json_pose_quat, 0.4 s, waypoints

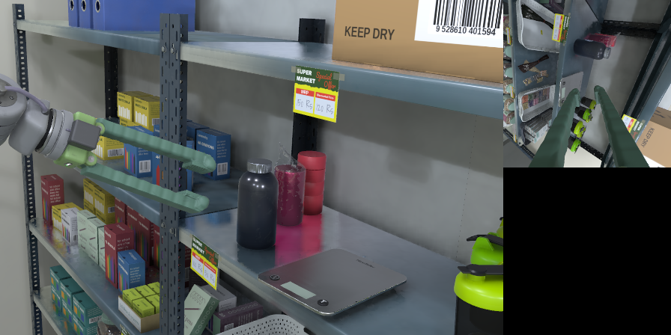R 427 224 1578, 83 39 -40, 16 52 84, 39. Camera 445 -664 1844, 7 96 -26, 100 -6 4
{"arm": {"position": [0.427, 0.224, 1.578], "rotation": [0.382, 0.295, 0.783, 0.393], "gripper": 0.039}}

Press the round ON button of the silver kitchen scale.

{"arm": {"position": [0.473, 0.229, 1.544], "rotation": [0.242, 0.548, 0.668, 0.441], "gripper": 0.000}}
